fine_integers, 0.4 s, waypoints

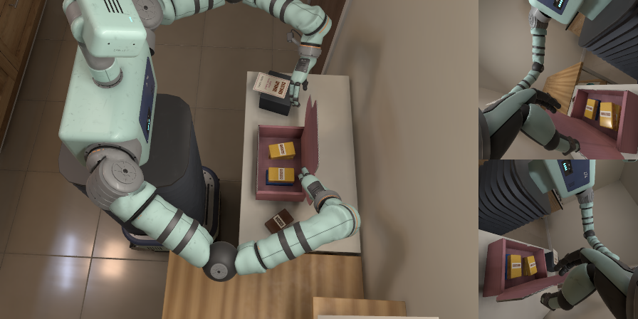R 522 -173 239, 20 36 -91, -57 80 19, 43, tips 12 12 104, 18 68 105, 4 67 105. L 499 100 254, 19 -30 -93, 45 87 -19, 60, tips 13 -3 105, 18 -75 105, 4 -75 105. Base. Camera 330 -521 1250, 0 38 -92, 100 2 1
52200,-17259,23875,-8090,26896,4194,4338,1225,1152,10400,1786,6760,10549,356,6740,10495,49949,10011,25366,6349,27846,-3698,5952,1310,-311,10485,1791,-7510,10527,381,-7536,10502,0,0,0

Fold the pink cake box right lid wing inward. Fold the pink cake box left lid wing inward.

52247,-17360,23918,-7996,26928,4174,4372,1235,1118,10399,1782,6704,10517,354,6701,10510,52902,11724,24024,8794,26756,-4353,5976,1315,-316,10487,1788,-7540,10527,384,-7542,10497,0,2,0
